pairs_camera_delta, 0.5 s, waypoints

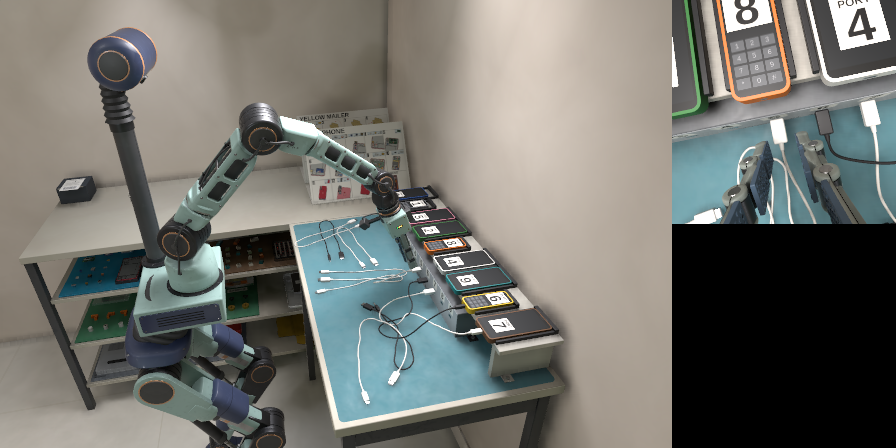R 216 102 1391, 37 76 53, 25 47 -85, 28. Base. Camera 871, -4 -87 -49

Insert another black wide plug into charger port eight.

position x=-42 y=+14 z=-34 rotation rx=-1.6 ry=-31.7 rz=-16.8 | base forward=+0 left=+0 turn_left=+0.0
